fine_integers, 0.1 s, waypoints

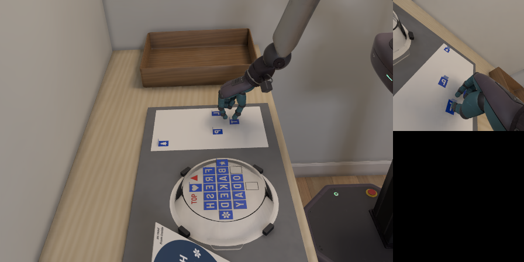R 566 5 37, 6 -1 -100, 99 -10 7, 4, tips 15 33 124, 15 61 126, 7 43 74, -10 40 66, -21 39 59. Base. Camera 636 947 750, 3 -77 -63, -100 0 -4
56645,549,3722,22951,20702,655,423,1509,3271,12443,1540,6076,12573,668,4313,7366,-980,4014,6589,-2113,3898,5923,0,0,0

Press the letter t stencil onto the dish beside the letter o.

56639,593,2953,22951,20683,654,453,1550,3228,12428,1506,6062,12568,665,4315,7379,-984,4005,6509,-2105,3950,5852,13,-34,-1
